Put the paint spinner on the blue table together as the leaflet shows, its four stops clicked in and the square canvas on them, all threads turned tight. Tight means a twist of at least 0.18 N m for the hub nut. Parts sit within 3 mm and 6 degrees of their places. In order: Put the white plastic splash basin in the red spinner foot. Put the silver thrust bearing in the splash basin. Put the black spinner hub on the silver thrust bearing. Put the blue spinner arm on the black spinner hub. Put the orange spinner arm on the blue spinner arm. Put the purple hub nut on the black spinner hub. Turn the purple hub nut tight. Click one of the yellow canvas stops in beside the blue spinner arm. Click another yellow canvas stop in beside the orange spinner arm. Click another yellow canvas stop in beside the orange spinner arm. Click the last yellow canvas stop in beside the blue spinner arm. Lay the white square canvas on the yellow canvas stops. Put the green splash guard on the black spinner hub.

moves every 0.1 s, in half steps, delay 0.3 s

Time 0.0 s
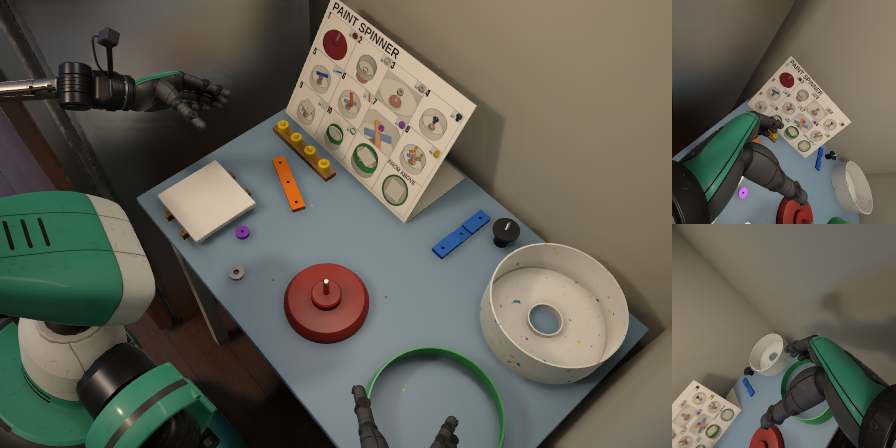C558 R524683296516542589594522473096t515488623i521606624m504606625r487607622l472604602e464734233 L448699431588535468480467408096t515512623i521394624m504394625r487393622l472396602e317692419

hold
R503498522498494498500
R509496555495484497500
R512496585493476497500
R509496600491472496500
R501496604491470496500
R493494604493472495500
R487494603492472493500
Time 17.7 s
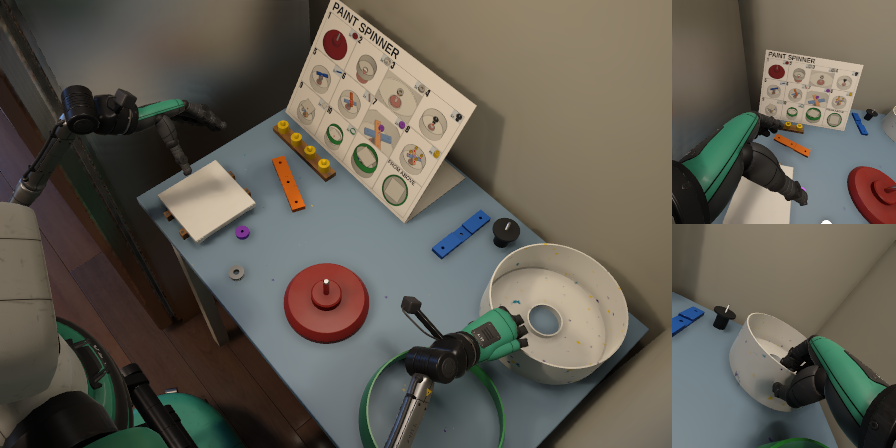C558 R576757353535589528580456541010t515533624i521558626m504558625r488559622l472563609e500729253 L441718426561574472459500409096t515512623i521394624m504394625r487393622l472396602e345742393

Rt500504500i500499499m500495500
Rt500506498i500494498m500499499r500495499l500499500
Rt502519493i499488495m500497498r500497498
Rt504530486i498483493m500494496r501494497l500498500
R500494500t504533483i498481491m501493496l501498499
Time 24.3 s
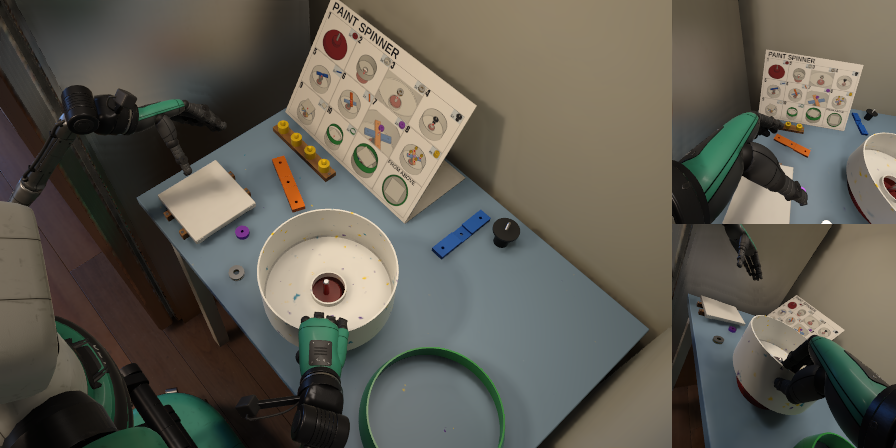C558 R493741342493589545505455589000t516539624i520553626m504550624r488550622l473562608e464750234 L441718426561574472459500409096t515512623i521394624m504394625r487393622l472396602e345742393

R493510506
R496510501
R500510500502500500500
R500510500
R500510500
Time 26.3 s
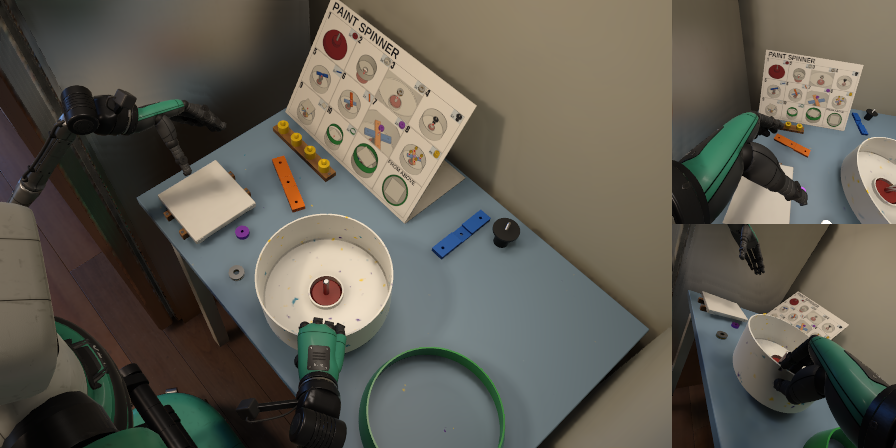C558 R492747343492589545507455589000t516538624i526552626m504549624r488550621l473562608e461751233 L441718426561574472459500409096t515512623i521394624m504394625r487393622l472396602e344742393

R500490500
hold
R500496500
hold
Rt500533483i492483492r501493496l501499500
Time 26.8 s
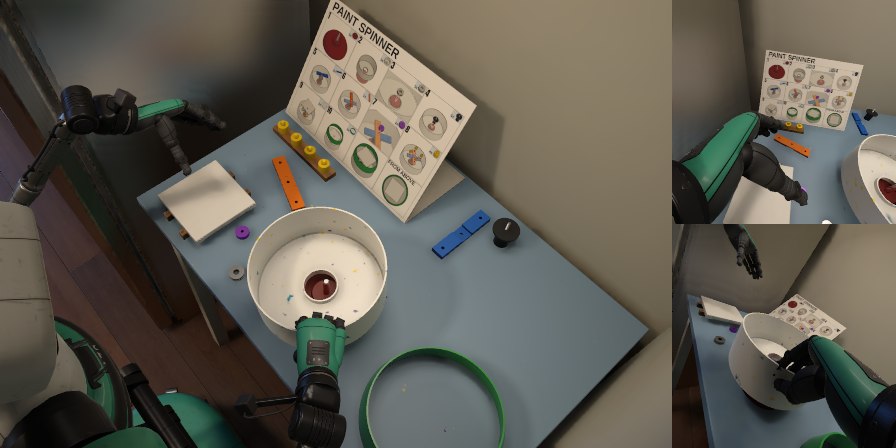C558 R491743343492589546506455589000t515538624i527551625m504550624r487552622l473563609e463750234 L441718426561574472459500409096t515512623i521394624m504394625r487393622l472396602e344742393

hold
hold
R506498499502500502500
R512498498501498504500
R516500497501496506500
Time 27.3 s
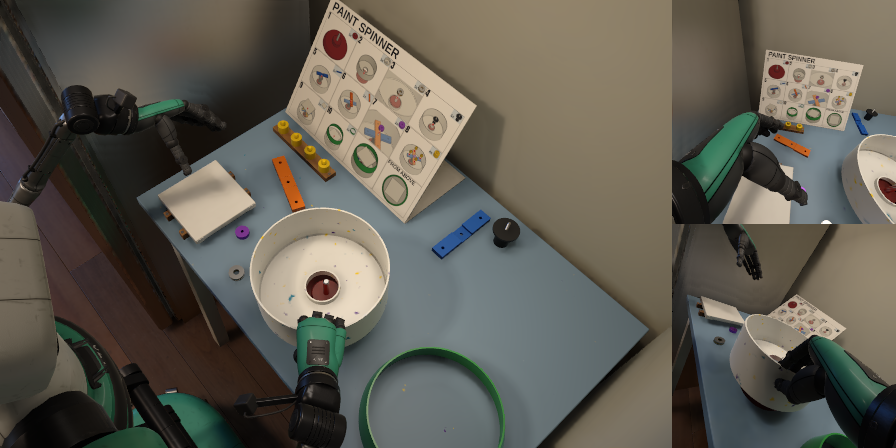C558 R491742343492589546506455589000t514539624i522553626m504550624r487551621l473562609e463750234 L441718426561574472459500409096t515512623i521394624m504394625r487393622l472396602e344742393

R516500497501496506500
R514498499499498504500
R512498500499498504500t503532484i498480491m501494497r501495498l499500500
R508498498
hold
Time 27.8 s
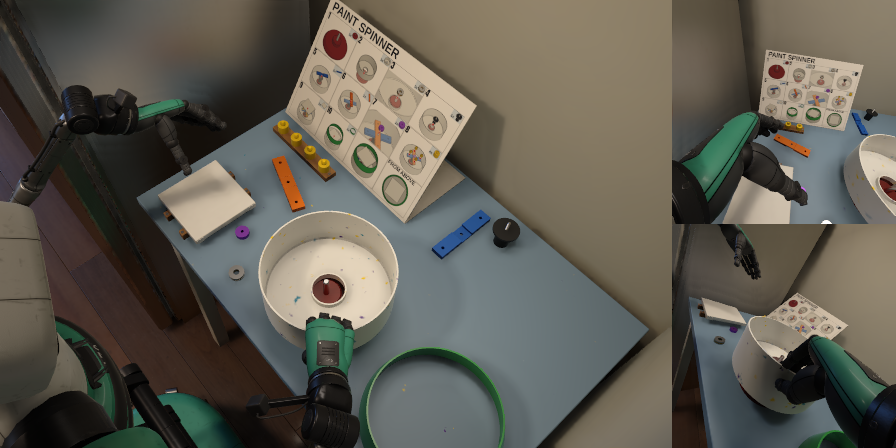C558 R495743343487589544507456590000t514539624i521553626m504550624r487551621l473562609e467749235 L441718426561574472459500409096t515512623i521394624m504394625r487393622l472396602e345742393

hold
hold
hold
hold
hold
R496496501t504532484m500494496r501494497l501499500
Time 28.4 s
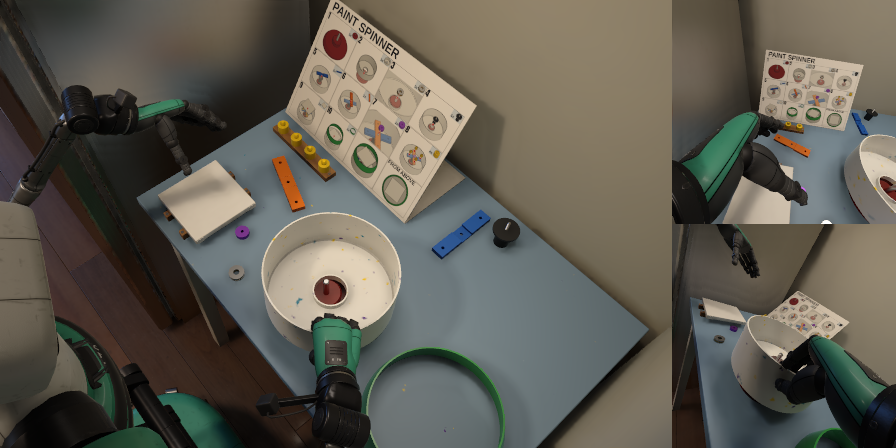C558 R496743343485589543507458590000t514539624i522553626m505550624r487551622l472562609e468749236 L441718426561574472459500409096t515512623i521394624m504394625r487393622l472396602e344742393

R494494501
R492494502
R493496504
R495496503
R494496501
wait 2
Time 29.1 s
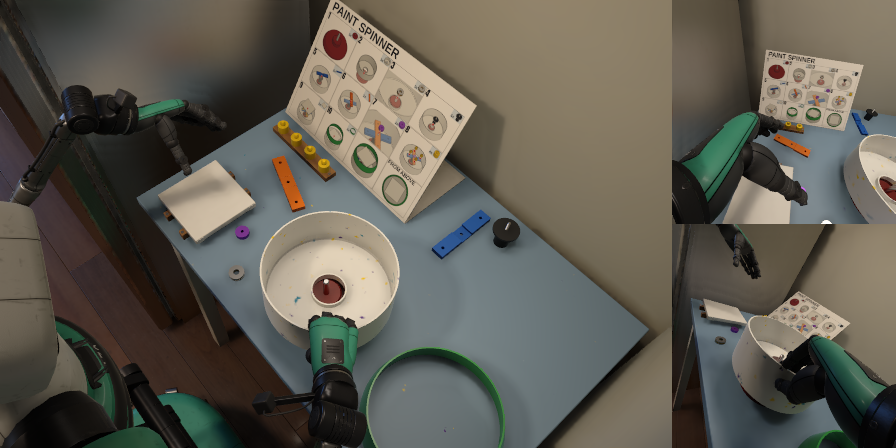C558 R494743343485589543507458590000t514539624i522553626m504550624r487551621l473561609e468749236 L441718426561574472459500409096t515512623i521394624m504394625r487393622l472396602e345742393

hold
hold
Rt505532484
hold
hold
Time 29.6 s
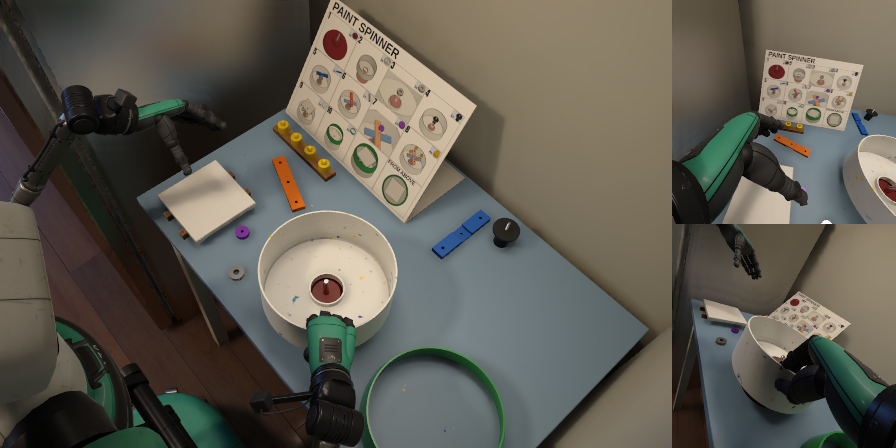C558 R494743343485589543507458590000t514539624i522553626m504550624r487551621l473561609e467749236 L441718426561574472459500409096t515512623i521394624m504394625r487393622l472396602e345742393

R498498500
R498500500
R498504500
R500506500
R500506500i498479490
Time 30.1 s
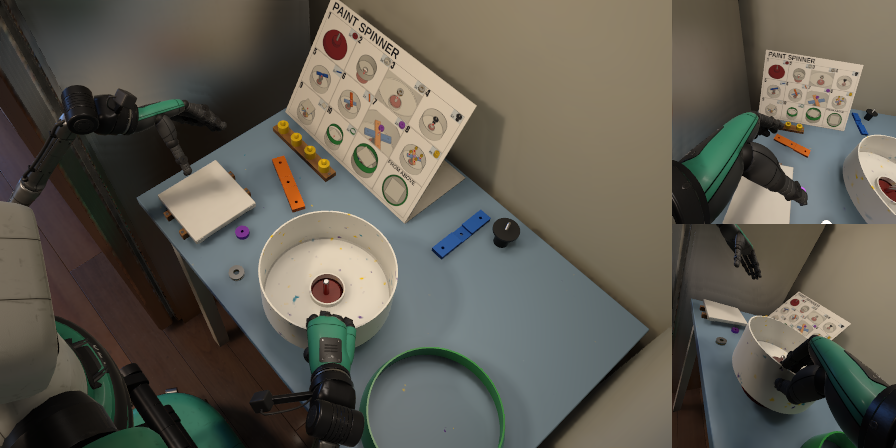C558 R494743344485589543507458590000t515539624i522553626m504550624r487551621l473561609e467749236 L441718426561574472459500409096t515512623i521394624m504394625r487393622l472396602e345742393

R500506498
R498508498504500499500
R497512496505500497500i500480491r501496498
R497514496507500496500
R497512496
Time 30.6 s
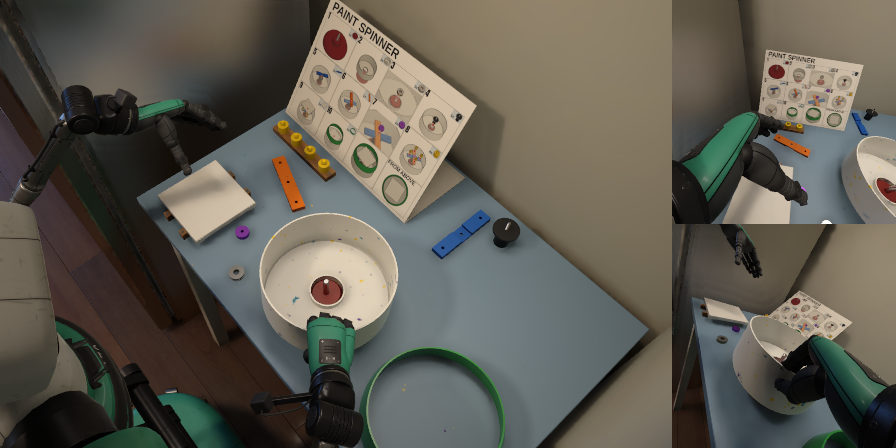C558 R494745343485589543507458590000t515539624i519553625m504550624r487550621l473561609e466750235 L441718426561574472459500409096t515512623i521394624m504394625r487393622l472396602e345742393

R500510498505502497500
R500508498e486506501
Re490504502
R500502500
hold
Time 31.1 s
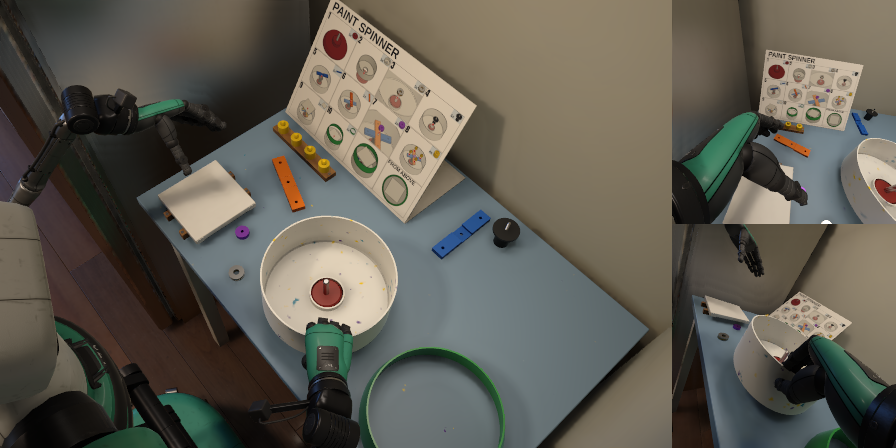C558 R493749343487588546506455589000t515539624i519552625m504550624r488550621l473561609e461751233 L441718426561574472459500409096t515512623i521394624m504394625r487393622l472396602e345742393

hold
hold
Li499500500m500507500r500502500
Li497500500m500533494r500520501l501508504
Li495500500m501555473r501552487l503537506
Li495500500m502550457r502562457l507561486
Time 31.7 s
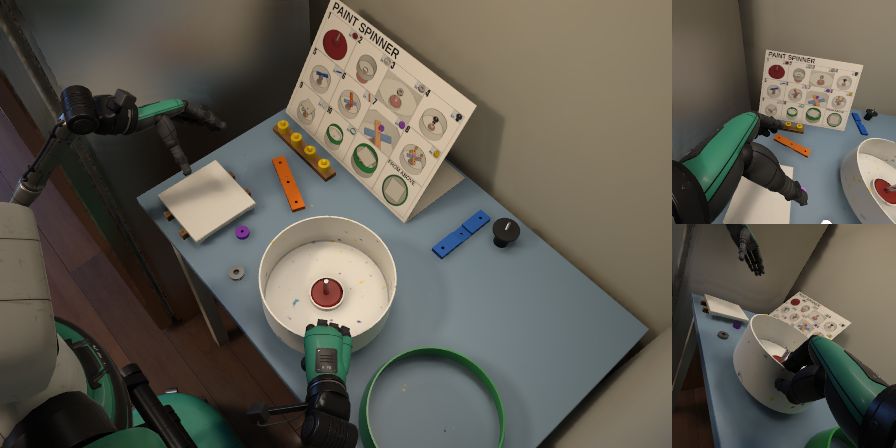C558 R493749343488588546506455589000t515539624i519552625m504550624r488550621l473561609e461751233 L441718426561574472459500409096t515512623i521394624m504394625r487393622l472396602e345742393

Lm502526461r502540448l506552460
Lr502513462l504525456
Lm500502493r501501488l500503475
Lm500501495r500500498l501500492
Lr500500497l500500495
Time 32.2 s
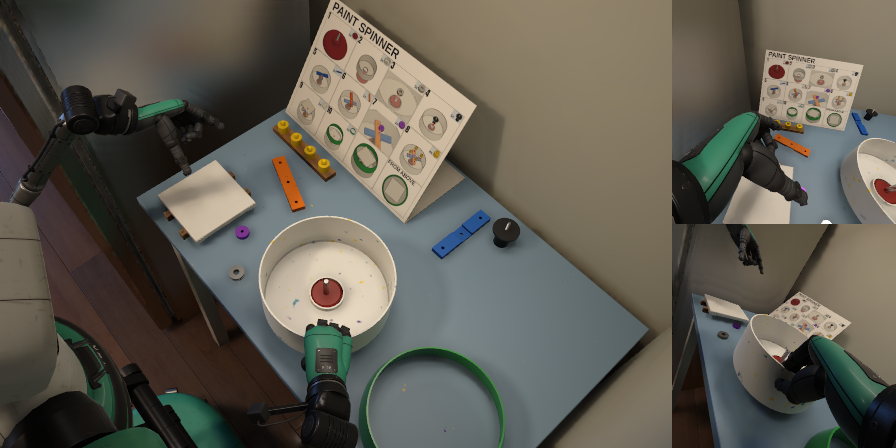C558 R493749343488588546506455589000t515539624i519552625m504550624r488550621l473561609e461751233 L441718426561574472459500409072t515512623i515395624m506456581r490460575l479461578e345742393

Rt505531485i500481492r501497498 Li500502501l500500496
R500500502500500500500t502516494i500491497m500497499r500498499 L504514489502504502500t500494502i500512502
Rt499500500i499500500m500501500r499500500 L510534471503510505500t500489502i500517502
Rt500499500i499500500r500501500l500501500 L515554456506516509500t500489501
Rt500499499i500501499m500502499r500502500l500502500 L518566447508520509500t500489500i500510500
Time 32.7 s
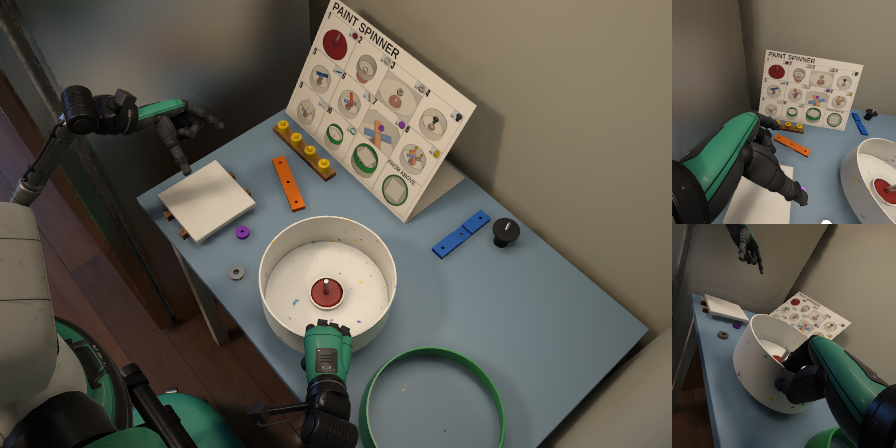C558 R493749343488588546506455589000t515539624i520553626m504550624r488551621l473561609e461751233 L441718426561574472459500409071t515512623i515396624m506457574r490460567l478461560e344743392

R500492498t501499499i500501499m500502499r500502500l500503500 L519572443508520511500t500491499i500510499
R500478498t500498500i499503499m500503500r500503500l500504500 L520574441508520511500t500490500i500510500
R504460499498500502500t500492501i500510500m500511501r499513501l500509500 L520572441508522511500t500489500i500504500
R512446500497500507500t500489501i501513500m500513501r501509499l500512500 L521572443508522511500t500489500i500504500
R531452500493502514500t501492500i502510500m500512501r500511500l500508500 L519572445508520511500i501510499m500500499r500499499l500500499
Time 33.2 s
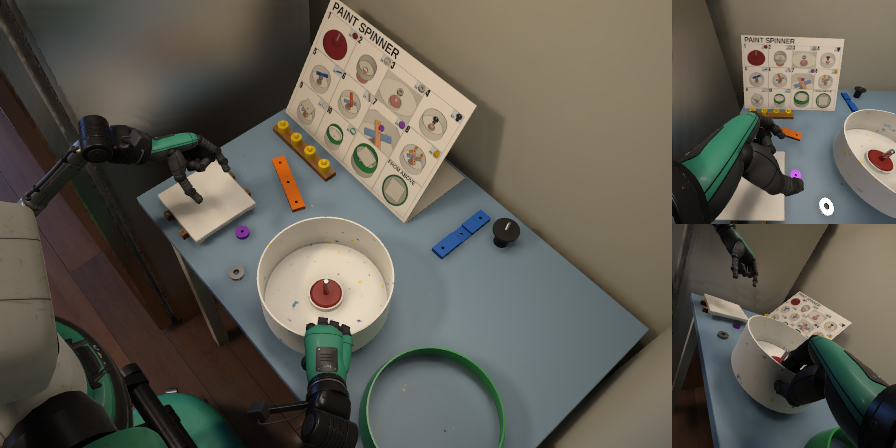C558 R493748343488588546506455589003t515536623i519555625m504553624r487554622l473563609e462751234 L445735412549581469444502417042t515495624i515418625m506457574r490460566l478461560e340745385

R553470497486504523500l500503500 L519572443508520511500t500501500i500503500m500499500r500499500l501500500
R566482494483506528500l500498500 L518562449506518509500t500498500m500499500
R570488494483508528500r500502500l500497500 L514552458506514507500m500500501
R569490496483508528500l500497500e550478535 L510538469503510505500
R569490496484506530500 L504524481503506504500
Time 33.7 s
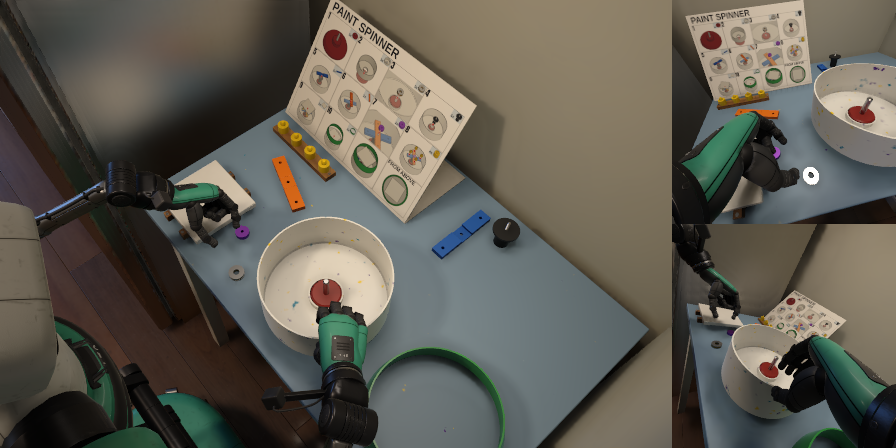C558 R501738342477589539513463592027t515526624i521568625m504568625r487568622l472574609e477746240 L449755397535588467429501430028t515485625i515426625m506456574r490460566l479461559e338747381

R569488496484506530500 L502510491502504502500
R568490494483508528500 L501504496500502502500
R566490494483508528500
R562492495485506526500
R550492496488506521500
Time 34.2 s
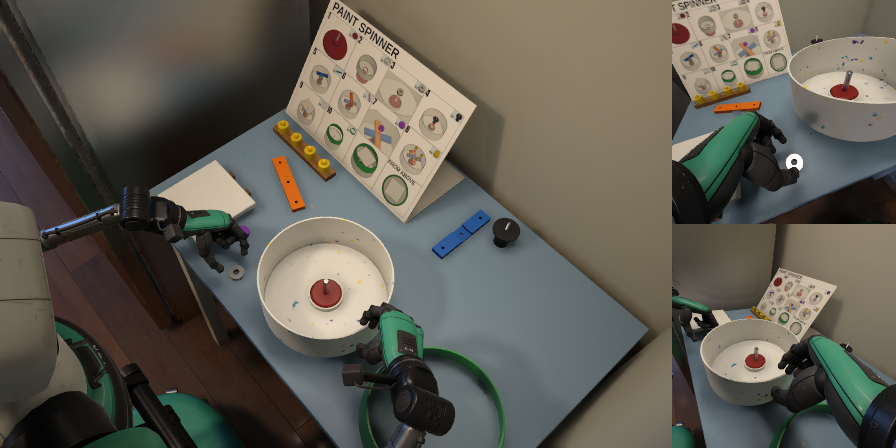C558 R519735340455585528526483595028t515525624i521568625m504568625r487569622l472571609e490739249 L451762391529590467424501435026t515482625i515425626m506456575r490459566l479461560e339748381

R534494497493504514500
R518496498495502505500
hold
hold
R500500500500500500500
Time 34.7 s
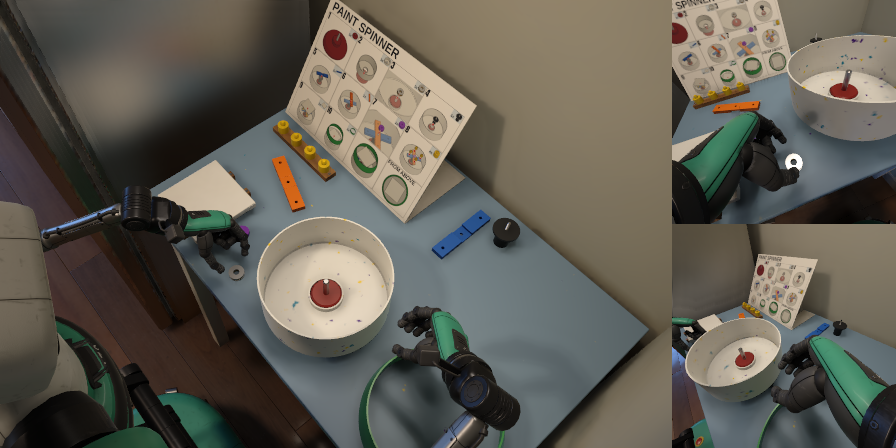C558 R532733339440577521532499595028t515525624i521568625m504568625r487569622l472571609e498732256 L451763391529590467424500435026t515482625i515425626m506456575r490459566l479461560e339748381

hold
hold
hold
L500518498
L501536494500502498500
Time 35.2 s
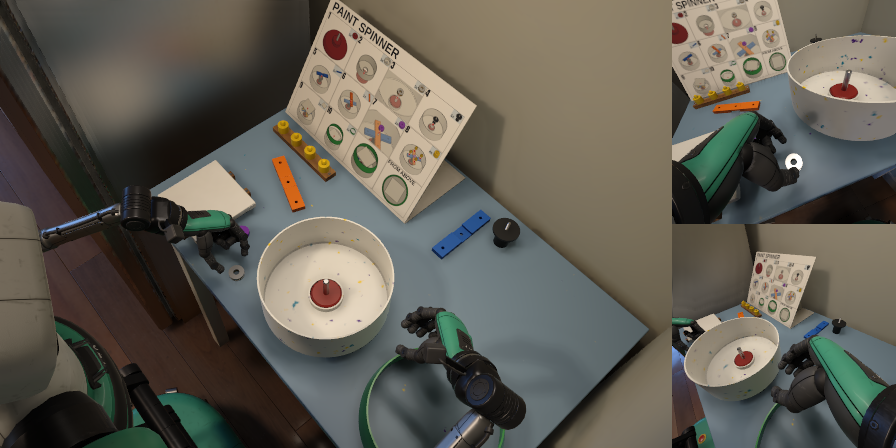C558 R532733339440577520533500595028t515525624i521568625m504568625r487569622l472571609e498732256 L451763391529590467424500435026t515482625i515425626m506456575r490459566l479461560e339748381

L501536494
L501528496
L501522496
L502516498
L502508500
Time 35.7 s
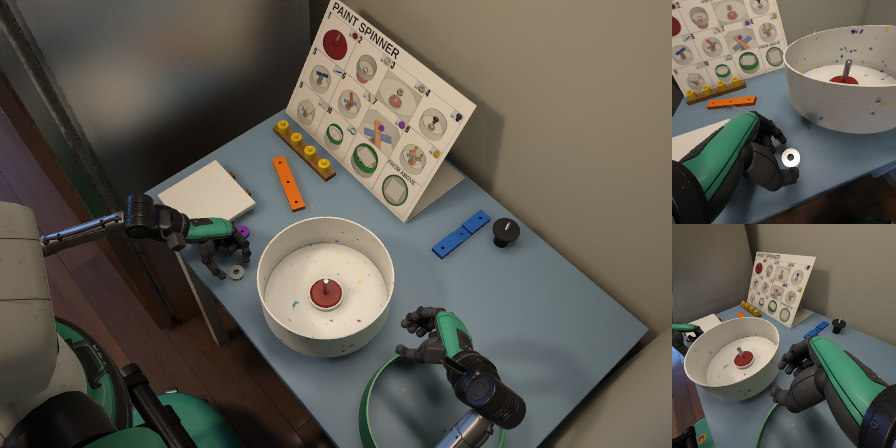C558 R532733339440577520533500595028t515525624i521568625m504568625r487569622l472571609e498732256 L451769390529590466424501435026t515482625i515425626m506456575r490459566l479461560e337748378

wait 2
Lt500497500i500503500
Lt500495500i500505500
Lt500495500i500506500
Lt500495500i500506500
Lt500496500i500506500
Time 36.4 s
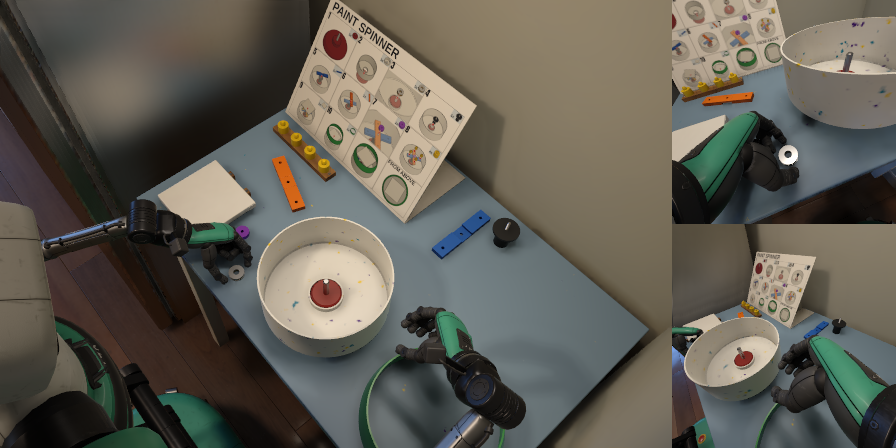C558 R532733339440577520533500595028t515525624i521568625m504568625r487569622l472571609e498732256 L452772390529590467424501435024t515481625i515426626m506457575r490459566l479461560e337748377

Lt500496500i500506500
Lt500497499i500504499m500500499
Lt500491498i501509497m500500497r500500498l500500498
Lt501486496i502514495r500500497l500500497
Lt501485496m500500497
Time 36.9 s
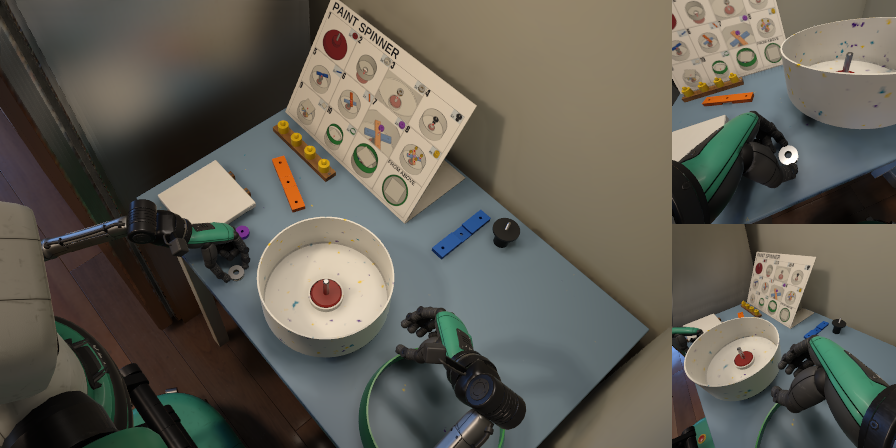C558 R532733339440577520533500595028t515525624i521568625m504568625r487569622l472571609e498732256 L452772390529590467424501435016t516476625i515432626m506457575r490459566l479461560e337748377

Li501513497m500500497r500500497l501500497
L500498500m500500497r500500497
L500490500i502513497m500500497l501499498
L500480500m500500497r500500497l500500498
L500472500
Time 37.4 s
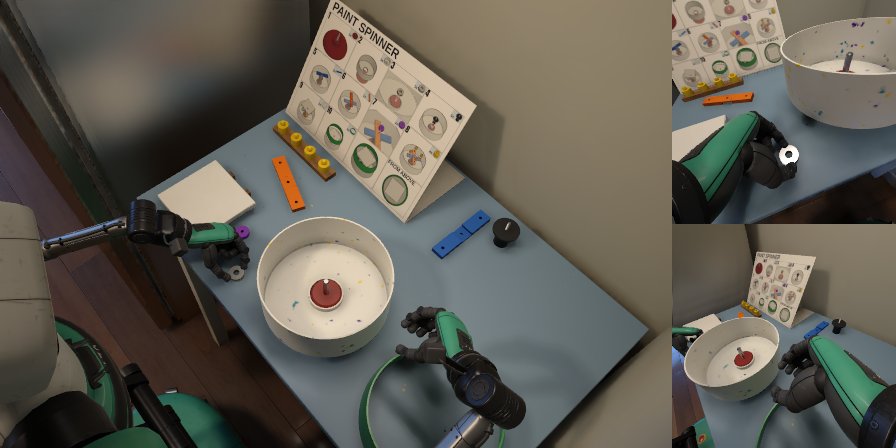C558 R532733339440577520533500595028t515525624i521568625m504568625r487569622l472571609e498732256 L452772389529590467424501435014t515474624i515434625m506456570r490460562l479461556e337748377

L498470500i502514496m500500497r500500497l500500498
L498472500
L500480500m500500497r499499498l500499498
L500488500
hold
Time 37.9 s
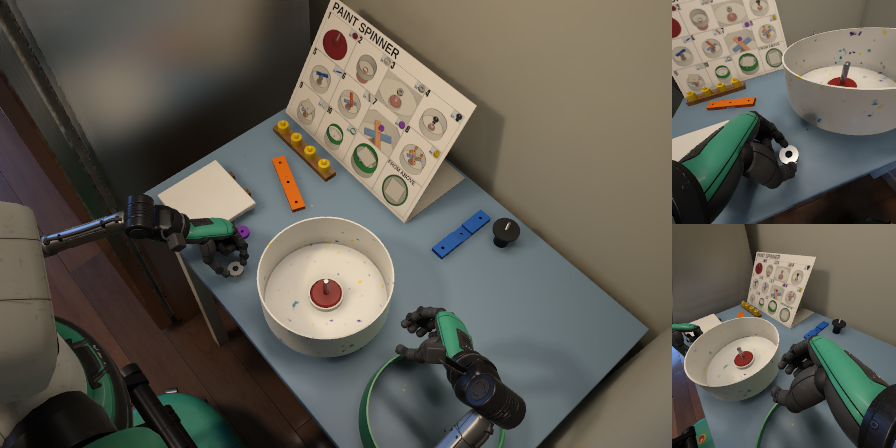C558 R532733339440577520533500595028t515525624i521568625m504568625r487569622l472571609e498732256 L452766390529590467424501435013t515474624i516434625m506456566r491460558l479461553e338748379

Lt502487497m500499499r500499499l500499499
hold
L502496498
L511470496r500498499l500499500
L521442494
L529420490
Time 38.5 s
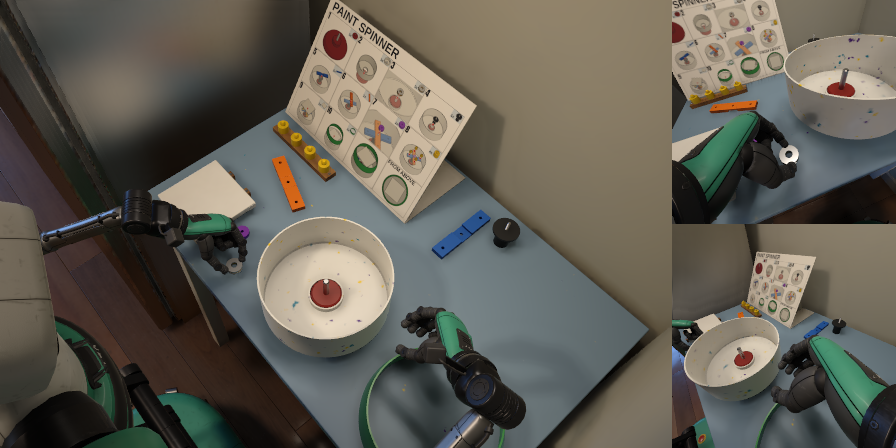C558 R532733339440577520533500595028t515525624i521568625m504568625r487569622l472571609e498732256 L452764390529590467424501435014t515474624i516434625m506455563r490458556l478459551e339748380

L532410489
L536406486
L542410485
L559426480
L574450474502500500500
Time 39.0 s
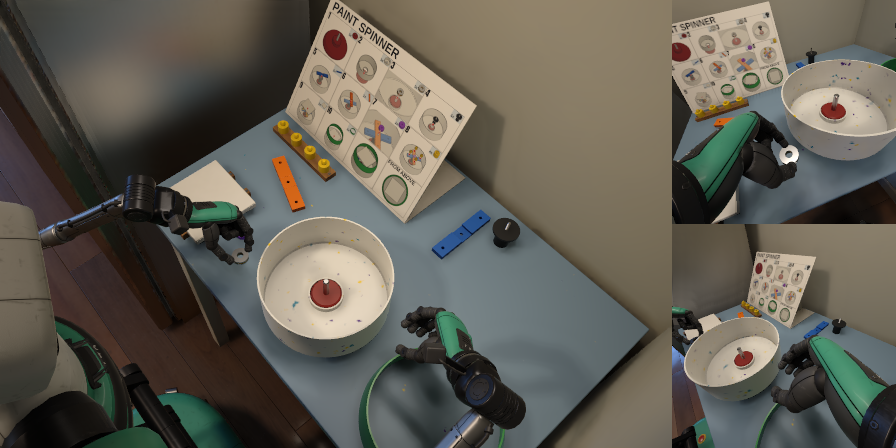C558 R532733339440577520533500595028t515525624i521568625m504568625r487569622l472571609e498732256 L458745387529590467424501435014t515474624i516434625m506455563r490457556l478458551e356749389

L586484472
L588514470502500498500
L586534470
R498498498 L580542473
L569540478502500498500
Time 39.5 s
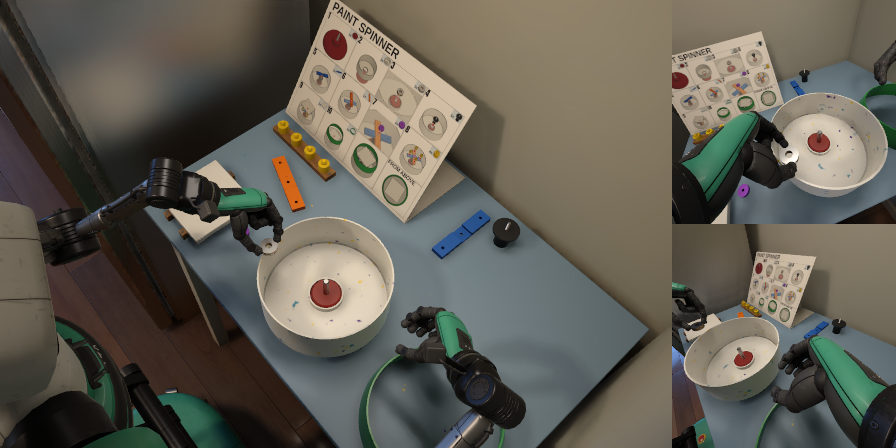C558 R532733339440577520533500595028t515525624i521568625m504568625r487569622l472571609e498732256 L477733381529590468424501435014t515474624i516434625m506455563r490457556l478458551e382746392

L553532481
L536524486
L521514494t503487497i501514496
L510506498
L502502500
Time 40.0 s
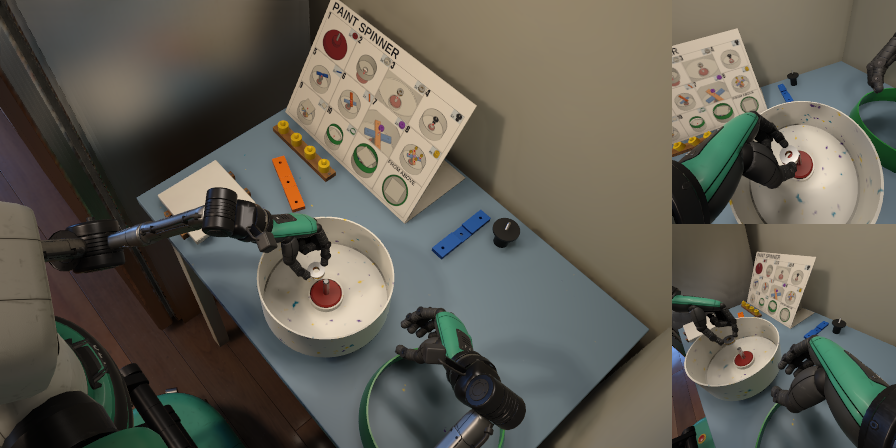C558 R532733339440577520533500595028t515525624i521568625m504568625r487569622l472571609e498732256 L496742374529590468423502436014t515474624i516434625m506455563r490457556l478458551e392746387

hold
hold
hold
hold
hold
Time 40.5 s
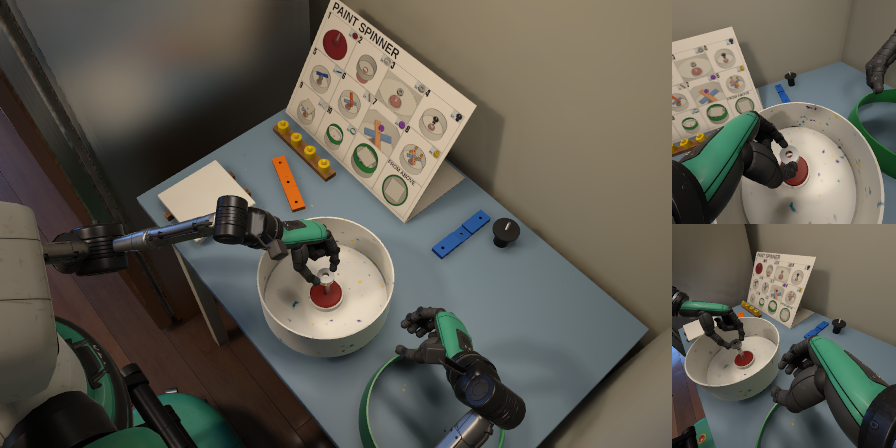C558 R532733339440577520533500595028t515525624i521568625m504568625r487569622l472571609e498732256 L498744374530590468424503435014t517474624i515434625m506455563r490457556l478458551e392746386

L500510500504498497500
L500518500505498495500
L500518500
L498512498502500498500t500487497
L500508500
L500510500
L500514500
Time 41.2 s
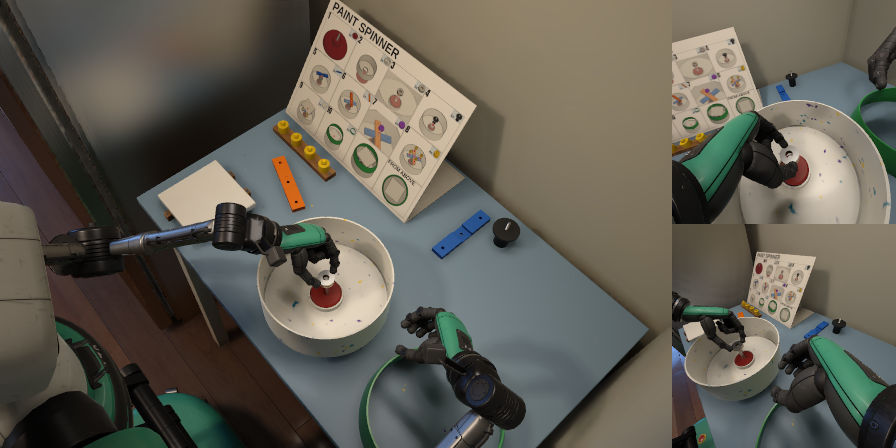C558 R532733339440577520533500595028t515525624i521568625m504568625r487569622l472571609e498732256 L498747374532590471424506435014t517474624i515434625m506455563r490457556l478458551e390748385

L500520500
L500524500
L498528500
L498530500
L500528500
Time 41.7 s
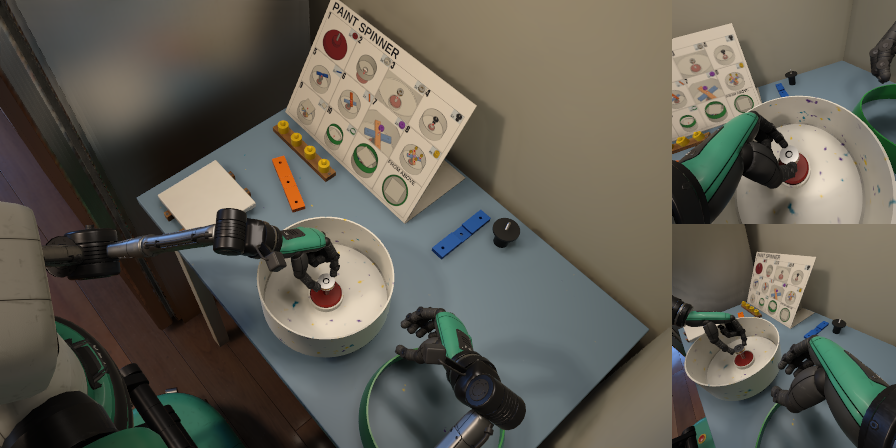C558 R532733339440577520533500595028t515525624i521568625m504568625r487569622l472571609e498732256 L498751374533590471424507435014t516474624i515434625m506455563r490457556l478458551e388749385

L500522500
L498516500
L500510500
L500504500
hold
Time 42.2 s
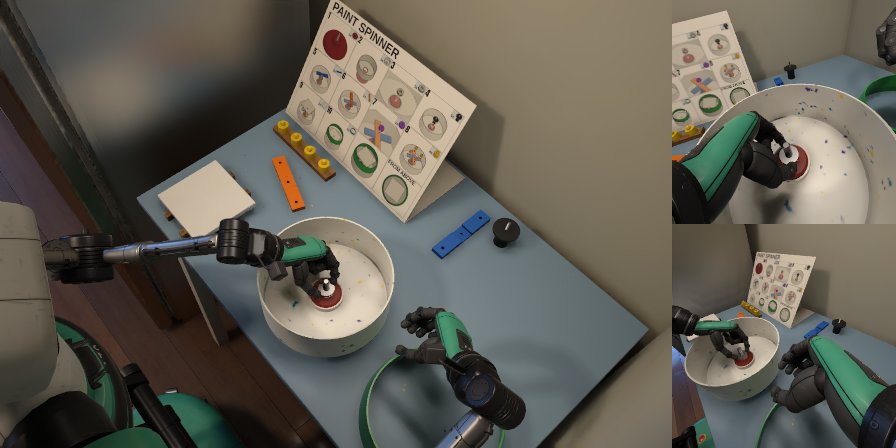C558 R532733339440577520533500595028t515525624i521568625m504568625r487569622l472571609e498732256 L498758374533590471424507435014t516474624i515434625m506455563r490457556l478458551e385750383

hold
Rt500499501i500502501
Rt499491502i499511502m500493496r500495498l501498500
Rt499478502i497523502m501479477r501479485l503486495
Rt500469499i495528499m502477462r502473467l507470479
Rt501472497i498523497m500488461r503479454l506471461
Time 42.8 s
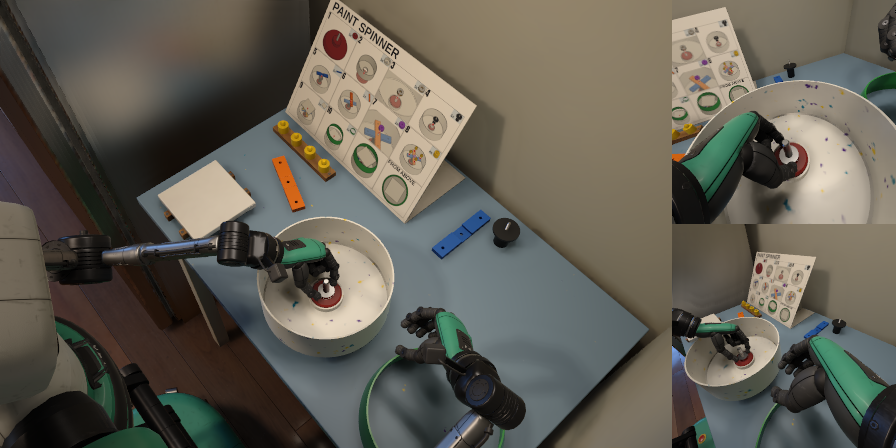C558 R532733339440577520533500595032t515523625i521572626m504566624r487568621l472571609e498732256 L498759374533590471424507435014t516474624i515434625m506455563r490457556l478458551e385750383

Ri496516496m501497477r502492466l504484462
Rm501498491l500498474
Rm501499494r500500496l500501492
Rr500501495l500501496
R508504511500508500500t500509501i500495501m500500497 Lt500493498i501507498
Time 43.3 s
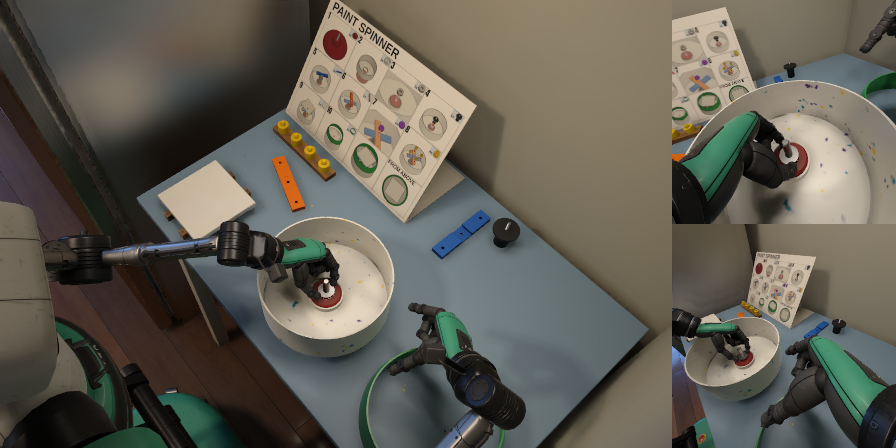C558 R532733339440577520533500595072t515488623i516605624m506544579r490539571l479538564e498732256 L498759374533590471424507435014t516474624i515434625m506455563r490457556l478458551e385750383

R523512530502520502500t500511501i500489501 Lt500499500i500501500
R534518544503528504500t500513501i500488501l500500499 Lt500501500i500499500
R537518550502532502500t500505500i500491499 Lt500502500i500499500
R539518551504536501500t500506500i500497499 L500494500t500502500i500498500
R540520553504536501500i500497500 L500478500t500503500i500498500
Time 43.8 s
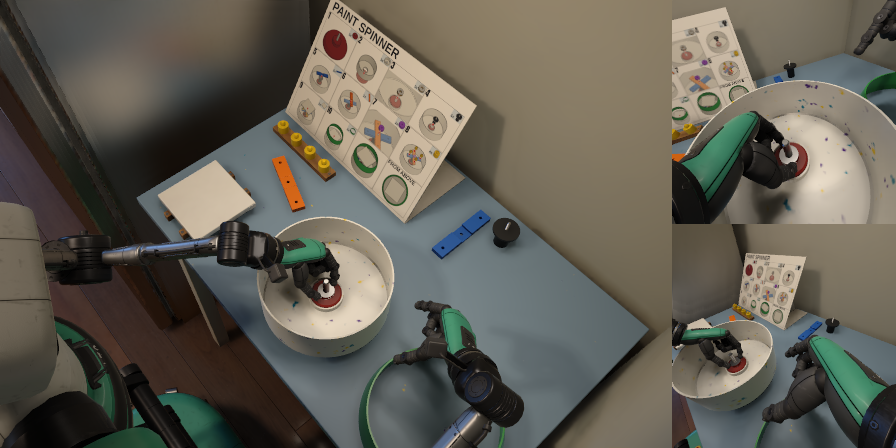C558 R536735345442576528544500590054t515499624i515593626m506543574r491540566l479539560e497733258 L498759374533590471424507435016t516475624i515432626m506455563r490457556l478458551e385750383

R539522551502536502500t500515500i500487500m500500498r500500498l500500498 L498458500t500507500i500492500m500501504r500502504l500501503
R539520551504536501500t500501500i500499500m500501500r499500500l500500499 L496440501t499505500m500502507
R538520553504536501500t500498500m500500501l500500501 L478436511498502498500i500495500m500502507r500502507l501502506
R538520553504536501500i500506500m500500501r500500501l500500501 L448446525493502497500m500500506r500500504l500501503
R538520553502536502500 L422460539491504498500m500499505r500500504l500500503e439496531
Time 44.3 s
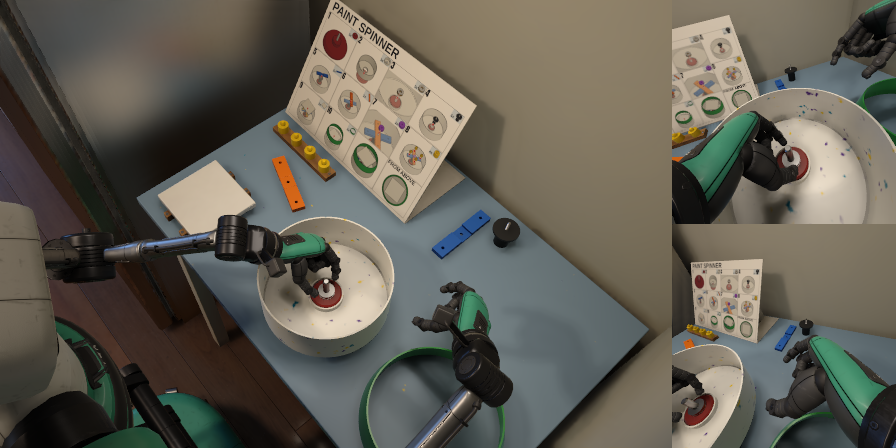C558 R547741359452574548570499571037t515511625i515582625m506544573r490540565l479539559e496735264 L497751374533590471424507435025t515481624i515425626m506457566r490458559l478459553e388749384

R536520554502536502500 L411470545491504498500l500500502e423496530
R536520554504536501500 L409474545491504496500r500500502
R538520553504536501500 L409476545489504496500
R537520552502536502500 L409476543489504496500r500501501l501500501
R535518550502534500500 L409476545491506496500r500501501
